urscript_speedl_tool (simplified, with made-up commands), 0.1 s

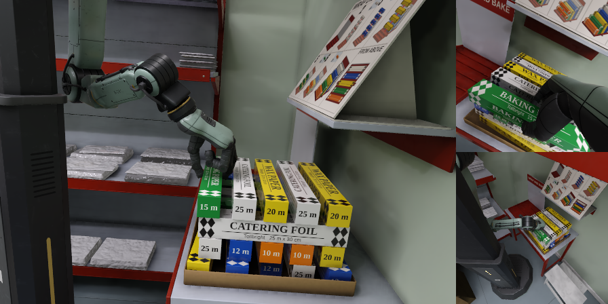R -20 242 738, 1 98 20, 100 0 -2, 23, tips 20 28 148, 20 88 149, 8 52 86, -13 49 76. Base. Camera 1210, 2 25 97, 100 -7 0

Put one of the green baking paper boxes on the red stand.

speedl(in_tool([0.025, 0.004, -0.044, 0.00, 0.00, 0.00]), a=5)
rq_move(238)
set_thumb([0.001, 0.010, -0.001])
set_index([-0.001, -0.011, 0.002])
set_middle([0.000, -0.003, -0.012])
set_ring([0.000, 0.000, 0.000])
set_base([0.000, 0.000, 0.00])
